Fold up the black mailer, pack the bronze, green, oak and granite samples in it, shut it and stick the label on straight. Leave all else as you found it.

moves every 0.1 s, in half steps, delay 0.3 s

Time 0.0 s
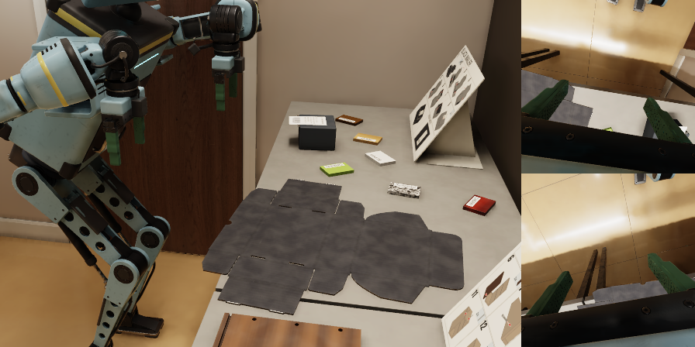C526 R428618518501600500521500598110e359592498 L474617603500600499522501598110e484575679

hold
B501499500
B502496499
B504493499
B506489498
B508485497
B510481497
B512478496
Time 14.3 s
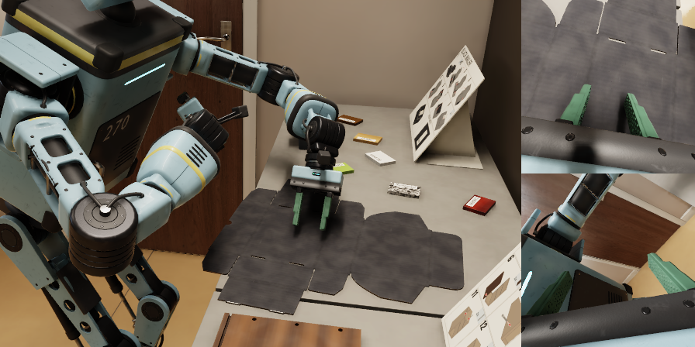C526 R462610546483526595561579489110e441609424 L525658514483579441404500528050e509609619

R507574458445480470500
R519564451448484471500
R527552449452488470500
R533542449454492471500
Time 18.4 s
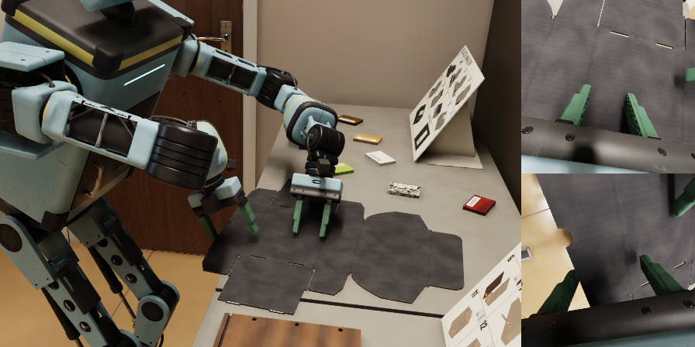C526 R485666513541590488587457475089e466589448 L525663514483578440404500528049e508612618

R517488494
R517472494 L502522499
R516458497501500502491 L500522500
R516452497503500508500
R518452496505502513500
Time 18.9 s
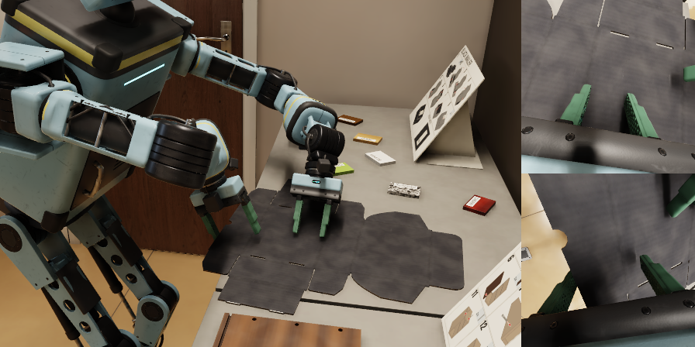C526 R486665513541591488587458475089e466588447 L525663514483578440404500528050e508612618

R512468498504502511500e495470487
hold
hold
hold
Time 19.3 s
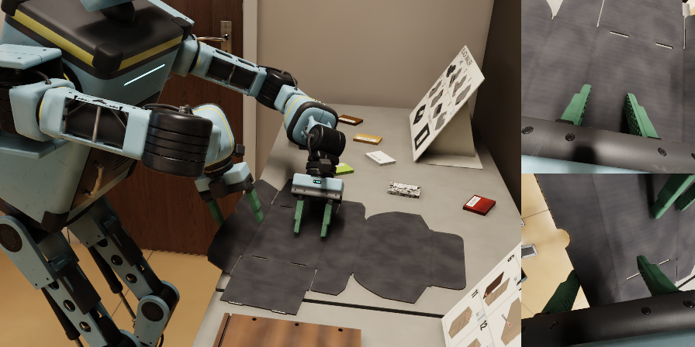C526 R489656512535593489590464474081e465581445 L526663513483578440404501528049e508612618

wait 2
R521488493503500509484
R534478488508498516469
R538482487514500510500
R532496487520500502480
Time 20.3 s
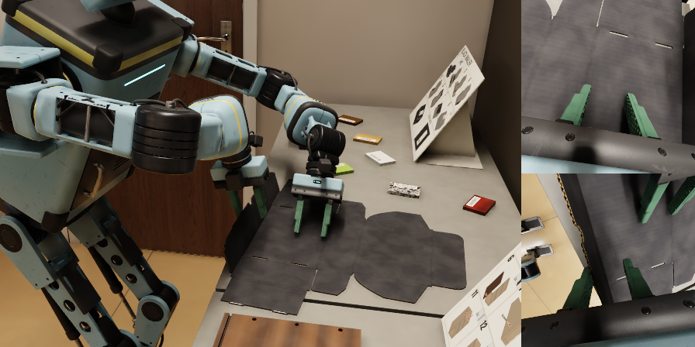C526 R495651511525597500593476472040e462579438 L526663513483578440404501528049e508612618

R540498488534492514500
R552510486513498500500e498510501 L498520501503500501500
R552524485497506484500
R548532486490512472500
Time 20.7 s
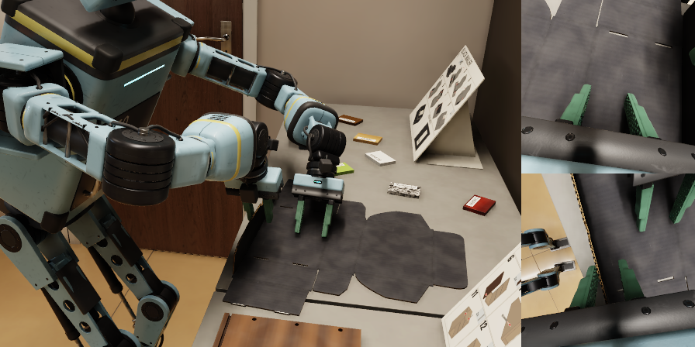C526 R499651509512594530596497472030e453586428 L526663513483578440404501528050e508612618

R536544488495510479500
R527550491
R521548493
hold
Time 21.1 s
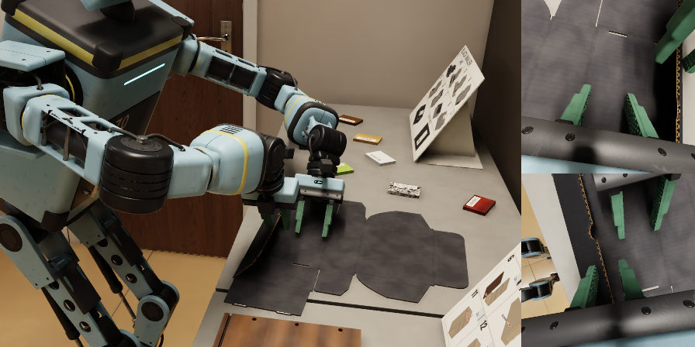C526 R509655506521592532594489469031e453587428 L527663513483578439404501527050e508612618

L496520501
L496514501
L498490505
L501460508
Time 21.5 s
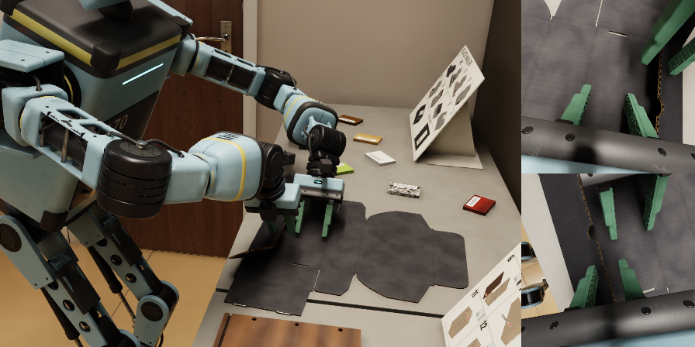C526 R511657506524591533594487468031e452589428 L526663513484578439404501527049e508612617

L508432512
L509430520
L512438530
L515444539
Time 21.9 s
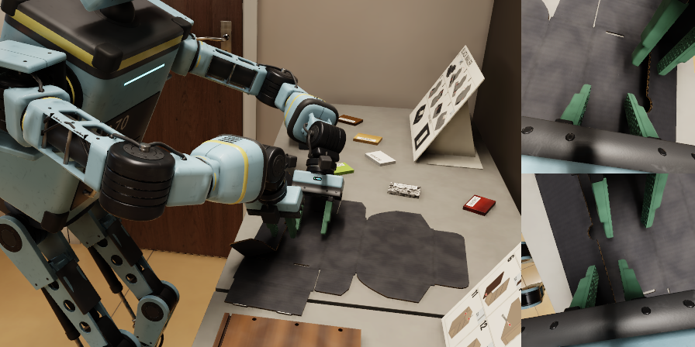C526 R511659505524591532594487467031e453590428 L526659514483579440404500527050e508610619

L515448545
L510452549503498501500
L498462556511490501500
L484476558519482500503
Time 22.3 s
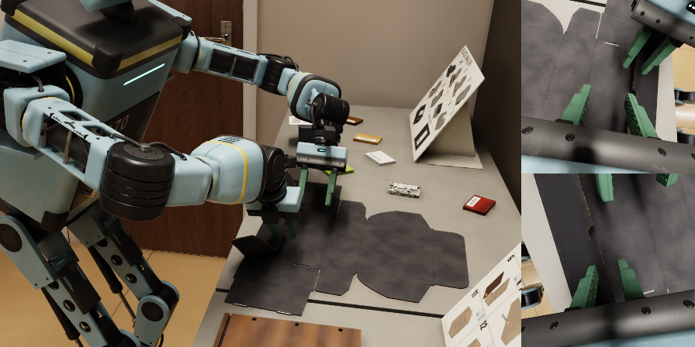C526 R512659505525591532594486467030e453590428 L528645521483579441404500527050e509603625

L469490557523476500500
L458498557528474501500
L455502555530472500500
L454504556530470502504e496470520
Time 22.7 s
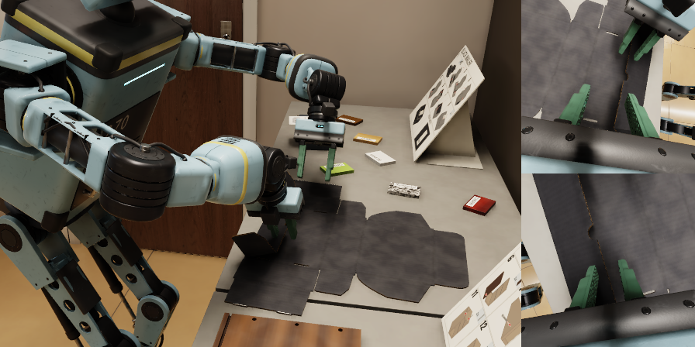C526 R512660505525591532593486467030e453590429 L527636533488583445402499520053e508597635

L454504556530470502500
L454502556532470500500
L452500557532472500500
L450502557530470502503
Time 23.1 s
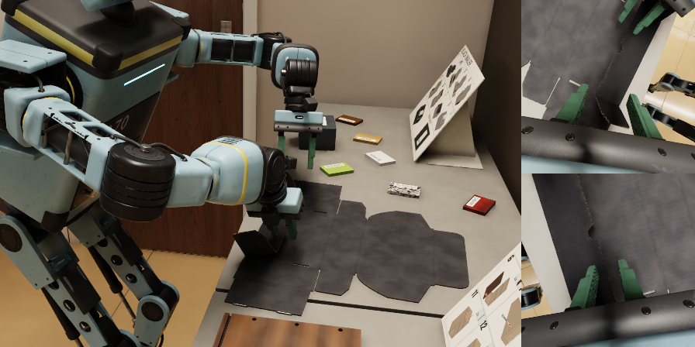C526 R512660505525591532593486467030e453591428 L515636547498594465400496495057e506589642

L452502557530470502500
L455500553530472500500
L473500532519484500500
R501512497 L491502511
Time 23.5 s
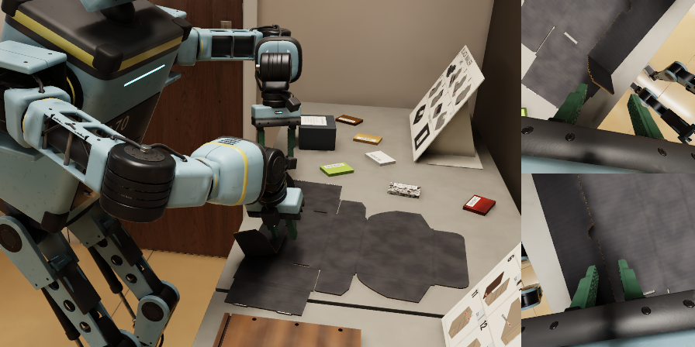C526 R512660505525591532593486467030e453591428 L506637558503599484403499475060e506587643

R494492500
R484470503499500503500 L502502499501500502500
R467458509503494514500
R452458514506488525500
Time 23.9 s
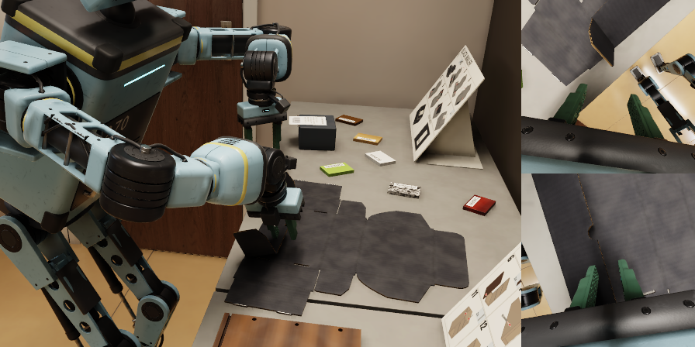C526 R512660505525591532593486467030e453591428 L499636565505600499407504462060e506586643

R444466517507490521500e496478495
R446470514503498509504
R449454500496510506500 L499508498
R451436481487522506516 L499514498
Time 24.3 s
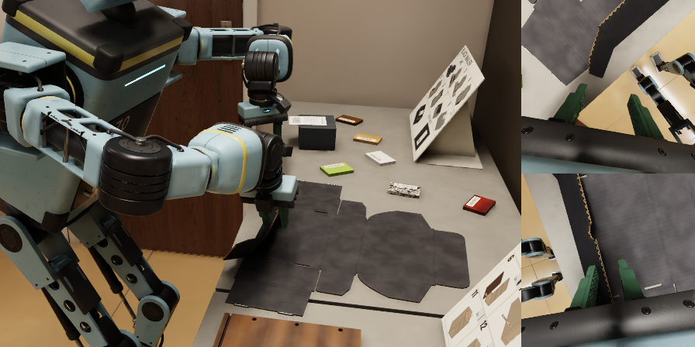C526 R505652507515593535596496471030e452587427 L499637565504600499407503462060e506586643

R445458451477544514500 L500516500
R434494423469564521513 L500516500
R425512411465574522500e475466481 L500516500
R429512416465570520500 L500514500
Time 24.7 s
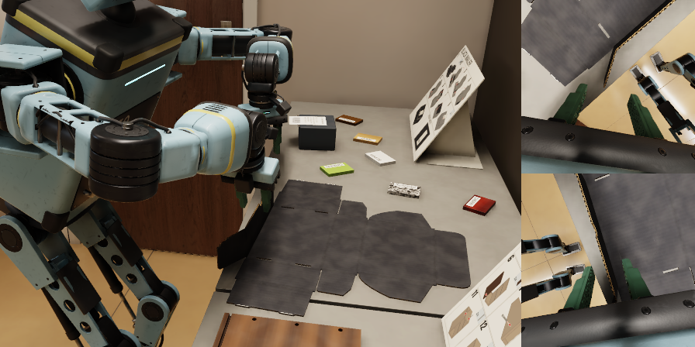C526 R494641507512594531593500464047e449579424 L500638565504600499407503462060e506586642

R457506447477544512500
R485502482491516505500 L500504500
L500502500
hold
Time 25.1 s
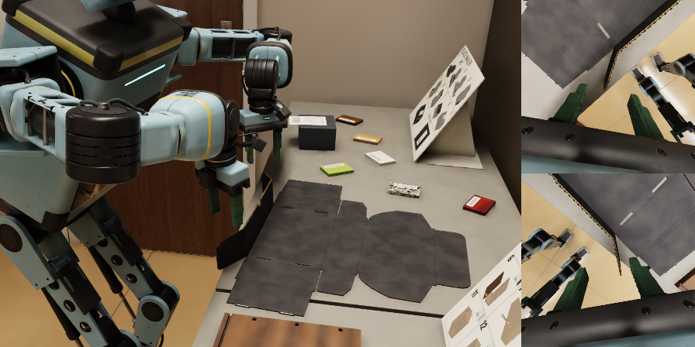C526 R479642490506600503564499423060e444572420 L500641565504600499407503462060e506588642

R500502500
hold
R498502501
R498502501
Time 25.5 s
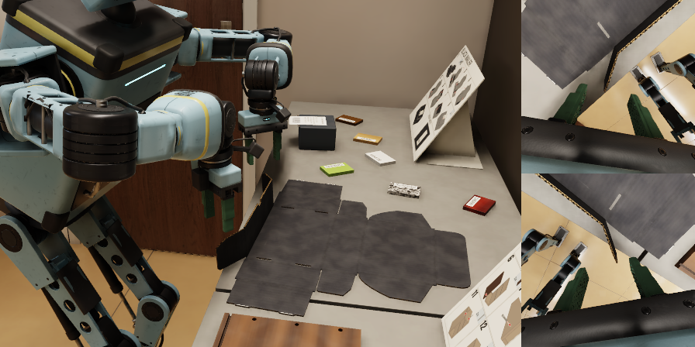C526 R477642487504600499559497419060e443571419 L500642565504600499407503462060e506588642

hold
hold
R510528492501488502484 L506530498501506502483
R520556485501480502462 L509558497501510502462e499520496
R516570486501484502500 L507570496501508502500
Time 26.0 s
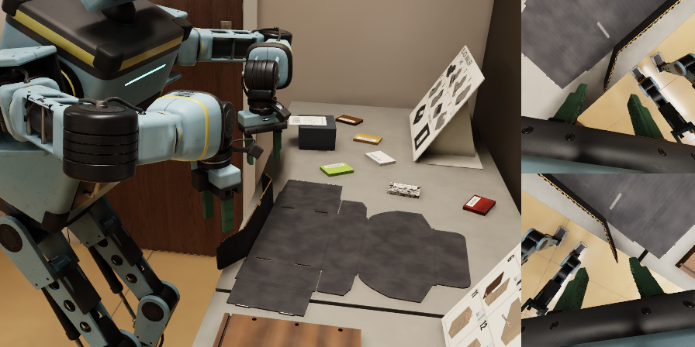C526 R477642487504600499559497419060e443571419 L500642565504600499407503462060e506588642

R506564494 L504562499
R500540500 L500538500
L500514500
hold
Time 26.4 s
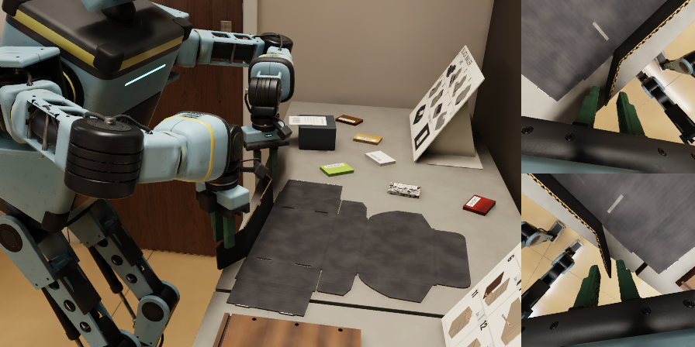C526 R480654485502600500567498426022e444577419 L501653564502600500406502467022e506592642

R500500500
hold
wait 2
R500498500
hold
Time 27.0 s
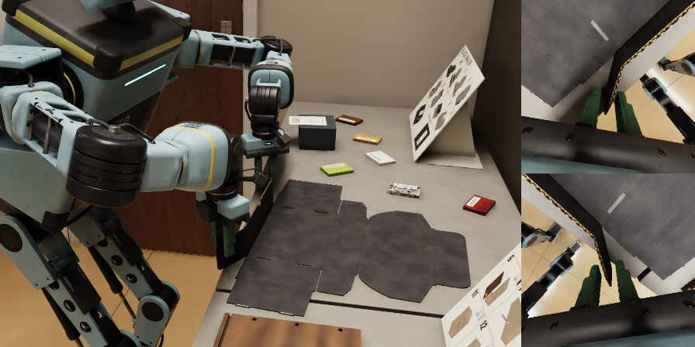C526 R480657485503600499567498426022e444580420 L501657564502600499406502467022e505595641

hold
hold
R500500500500500500478 L500500500500500500478
hold
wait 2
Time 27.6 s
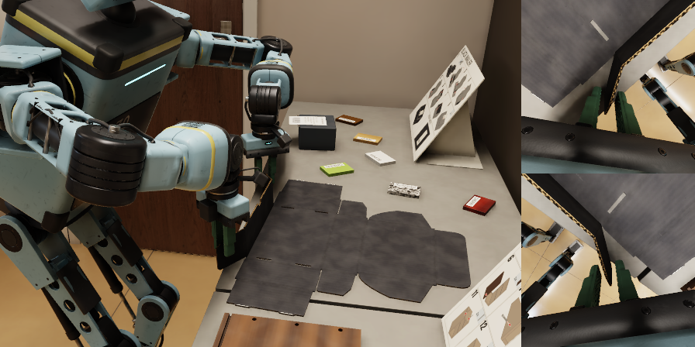C526 R480657485503600499567498426022e444580420 L501657564502600499406502467021e505595641

hold
hold
R509500495501478502500e500492500 L510500503500522500500
R523500486501438502500e500486500 L525500506500562500500
R536500481500410500500e503488503 L539500504500590500500
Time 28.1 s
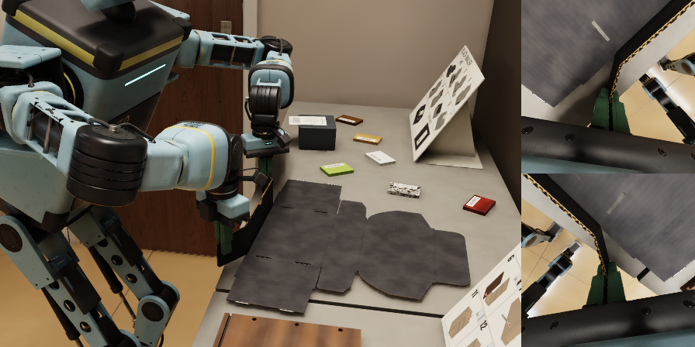C526 R480657485503600499567497426002e445580420 L501657564502600500406502467002e505595641

R544500485500402500500e509490508 L541500497500598500500
R547498495498402501500 L539500489502598499500
R547498503497402499500 L536500481502598499500
R546498512495400498500 L531500475504598499500
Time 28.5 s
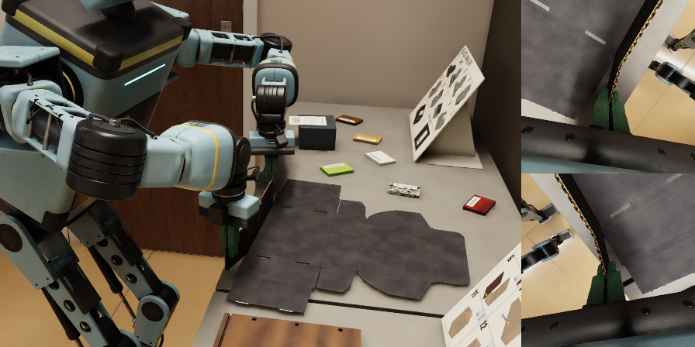C526 R484657482502600499590497457002e445578420 L506656566502600500400502506002e505593642

R546498516492402496500 L527500468507596496500e519486458
R542498524490402495500 L519502464509596495500e521484455
R538498531489404493500 L512502462508596493500e518488454
R531498536491404492500 L504504461508596493500
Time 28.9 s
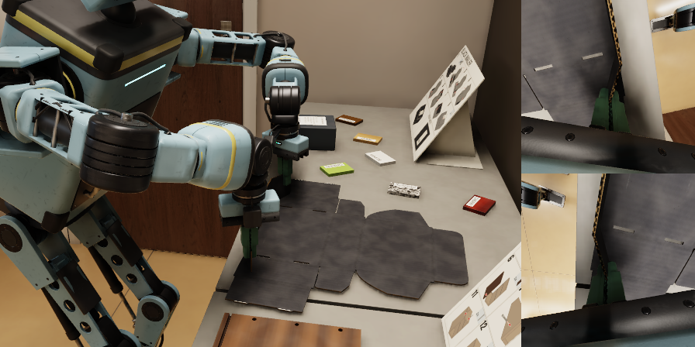C526 R494657482502600499595498530002e449577424 L514656562504600499431503572002e507591639

R526498540493402492500e525490530 L497506461506598494500
R519500544494402489500e522490528 L489508461504598494500
R511500545496404489500 L480510467502596493500
R500500544501402489500 L473510471500598494500
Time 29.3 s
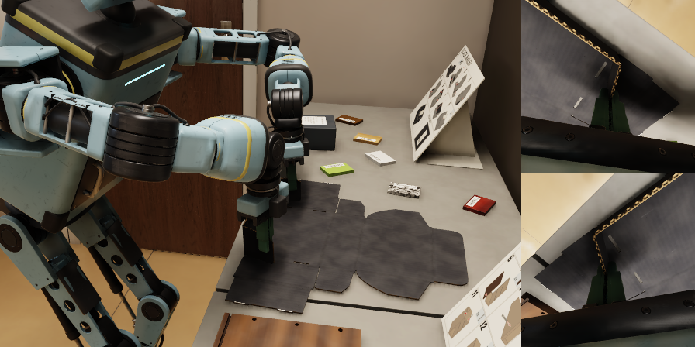C526 R502657488507600498550499587002e455576430 L518655553510600498497503600002e511588631

R494500544503400490500 L466512476499600496500
R486500541508398491500 L462514481496602499500
R476500534511398494500e488502483 L458512489492602501500e497496516
R475500521509420497500 L465508497494580500500
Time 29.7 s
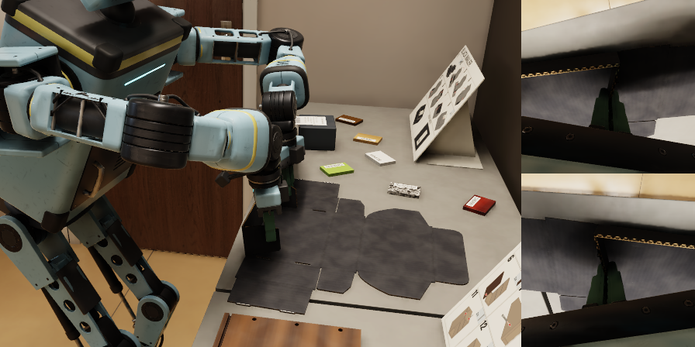C526 R504656498512599500480503598002e460575436 L514655545513599492564498577003e513586625

R487498505506460498500 L483506506496540501500
R496498493504488501500 L497506510498512501500
hold
hold
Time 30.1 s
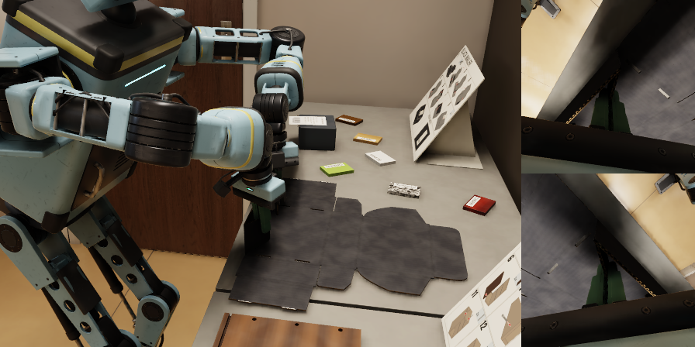C526 R500657507513599510423504563002e461575437 L506656540506598483598497520002e513585624

hold
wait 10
R505498484503516503500 L511506515500480500500
R514498474503548503500 L528504520503438501500
R519500462501576504500 L539504529505408502500
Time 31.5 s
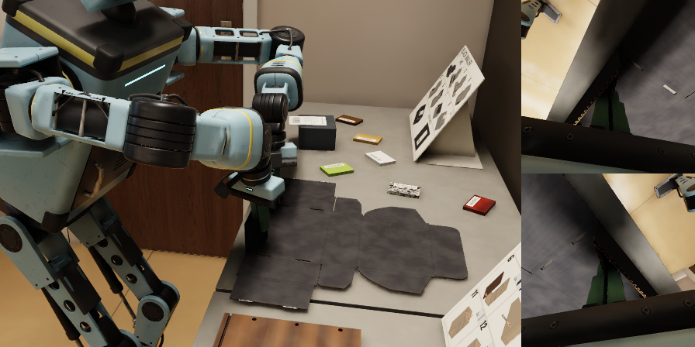C526 R500657508513598511420504560002e460575437 L505656540505598483599498516002e513585624

R520498453500592506500 L539504535505400502500
R514498449501598508500e493496492 L536504543508400504500e496502512
R506498449501602508500 L529504547508398504500e496500512
R502498455501584508528 L520504540505416502528e496502512
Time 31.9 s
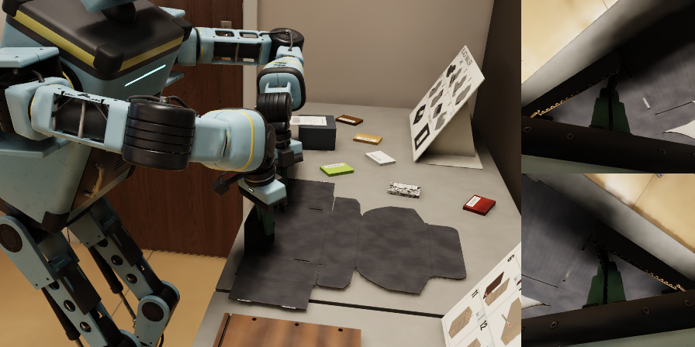C526 R504657502515599505459502591002e460576436 L512656544510599488573501568002e512587626

R497500473502548506500 L508504525504452501500
R498498488501524504500 L504500511502476499500
R498496494501514502500 L502496506502486499500
R499496496501508502500 L502496506502492499500
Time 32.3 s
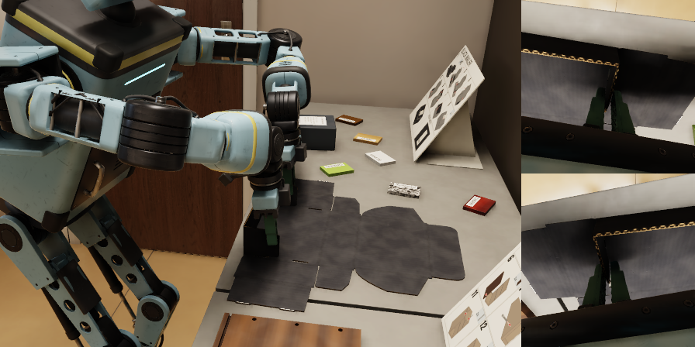C526 R505656494512599498514500599016e459575435 L516656551511599496525501597018e511587629

L501496502
hold
hold
hold
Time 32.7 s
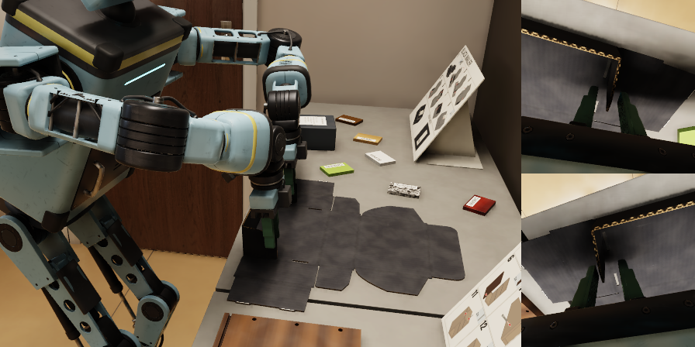C526 R505656493511599498523500597030e458575434 L517655552511599498516500599030e511587629

R509454495502500499504 L511454501499500503504
R525416485503500501523 L530416502498502505523
R556440466506498504500 L568442507496504508500
R583496451510498509524 L598498509495504510540
R598524441510498509500 L614524512496504512540
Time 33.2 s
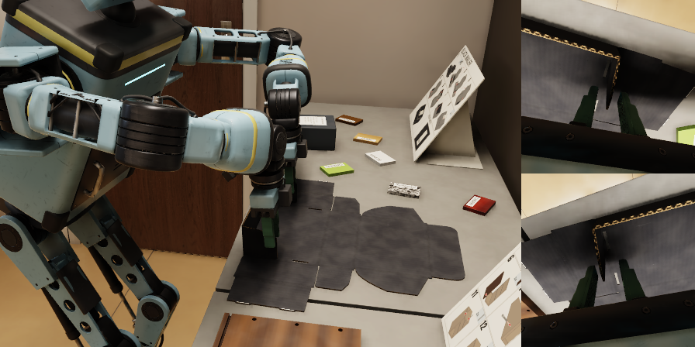C526 R505652492510599498523500597034e457573433 L517652552510599498516500599030e511586630

R595530443511498507513 L611530511495504510540
R574554451508498506500 L587554508494504508540
R550576468505498502500 L559578505496504506500
R528572484 L533572504
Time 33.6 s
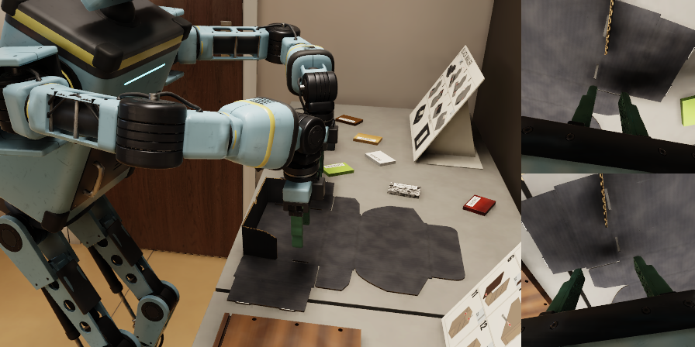C526 R521647482505600504522495597072e459574435 L536646554503600494519505598040e511584631

R511548494 L511548502e502512489
R500534500e505512509 L500534500e501508496
R498532501 L498530501
R502518499500500500500 L498520501
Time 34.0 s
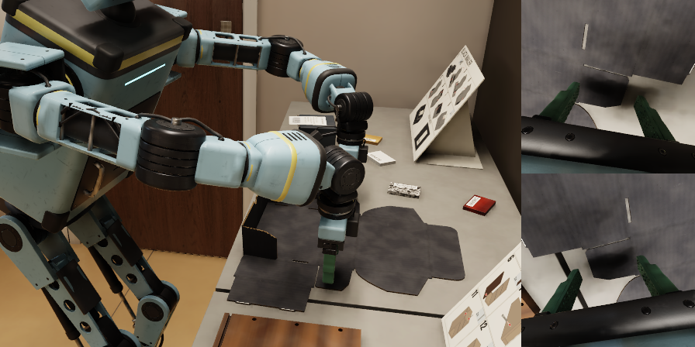C526 R533660475501600509521491597080e463586441 L551660556497600491521509597080e512591625

R500508500 L500510500
hold
hold
R504504511 L499506485
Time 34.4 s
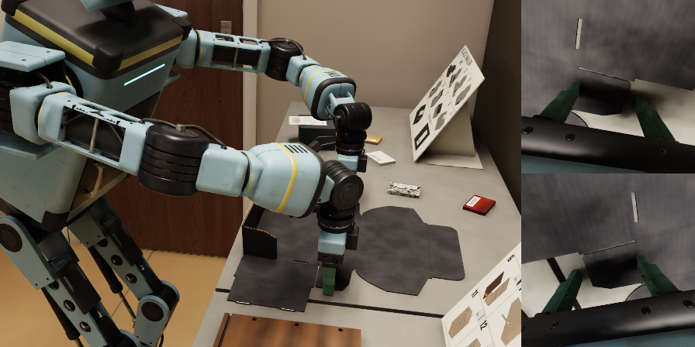C526 R533666475502600509521491597080e464588443 L551665556499600491521509597080e512593624

R507502521 L497502473
R507502527 L495502468
R506502523 L496502476
L497502484
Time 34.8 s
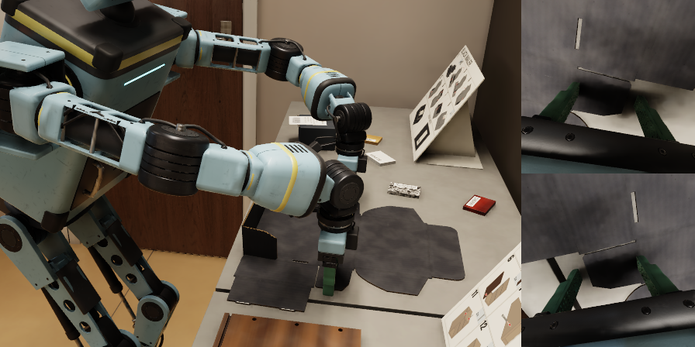C526 R533666475502600508521492597081e464588443 L551665555499600493521507598081e512593623

L497500484
R503494514 L497494484
R503486516 L497486484
R504474518 L496474482
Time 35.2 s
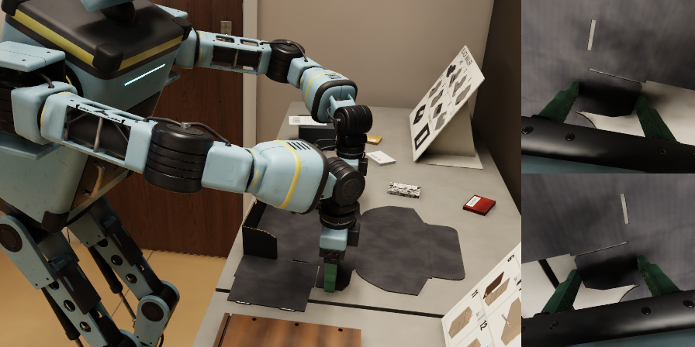C526 R534666478501600507522493597082e465588446 L550665552499600494520507598082e513593620

R503466520 L493464479
R503460527 L493458473
R503462528 L494462475
R499480504 L497480497
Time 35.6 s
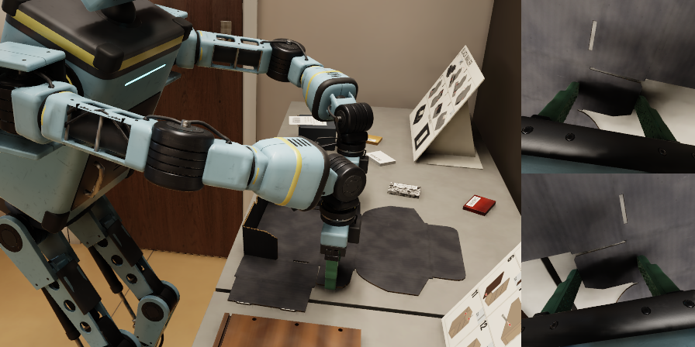C526 R534663478501600507521493597082e465587445 L551663552499600494521507598082e513592620

R493504479 L504504524
R492534471 L506534530
R497554484 L504554518
R499548498 L500546500
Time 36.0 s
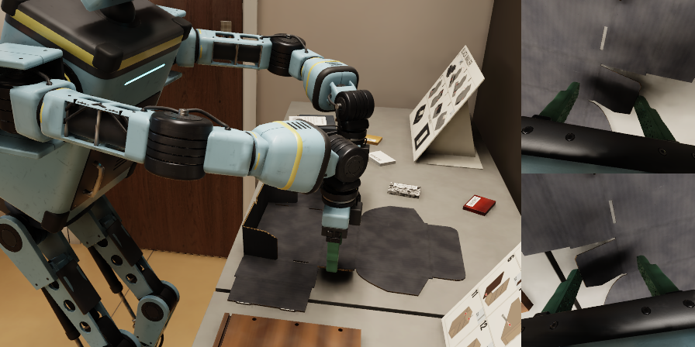C526 R535656480502600507521492598080e465583445 L550655550499600492521508597080e513589620

R503524509 L497524491
R504504518 L496504482
R505494520 L495494480
R504478518506500498500 L496478482494500502500
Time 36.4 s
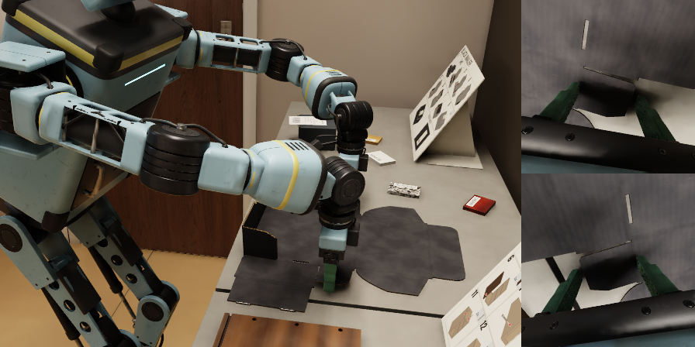C526 R534665476501600509521491597080e464588444 L551664554498600491521509597080e512593623

R505460521514500497500 L495462479486500503500
R505454528518498496500 L493454473482500504500
R506458530520498495500 L492458471482500504500
R505474520 L495474480486500503500
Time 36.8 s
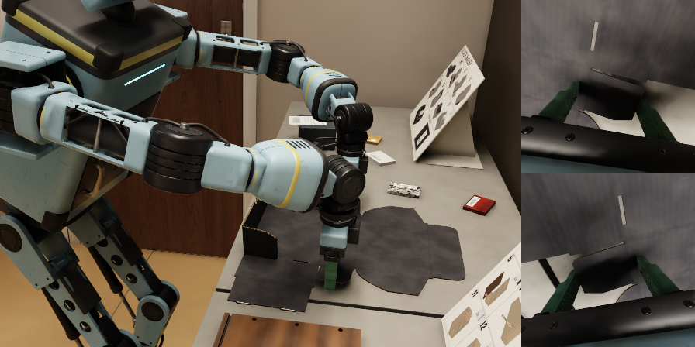C526 R534662479502599510521490597081e464587444 L550661551498599490521511597081e513592622

hold
R501498502502500499500
hold
hold
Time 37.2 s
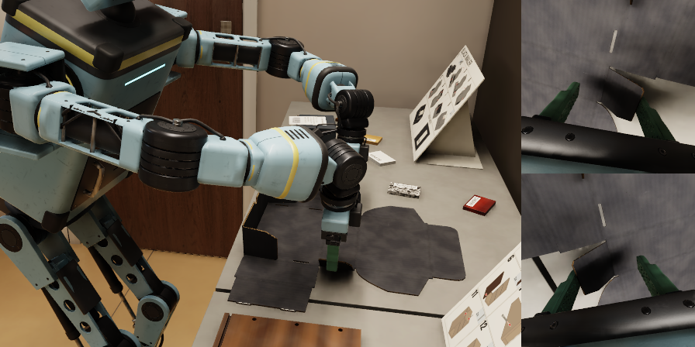C526 R535655483504598520520480596080e464586442 L549654547496598480520520596080e512591624

R503492508512500498480 L499490490489500504480
R505484515521500495462 L497482480479500505462
R507484527520500495500e496500495 L494484470482500504500e499500504
R508488535512500498472 L492490463488500502468e504496488
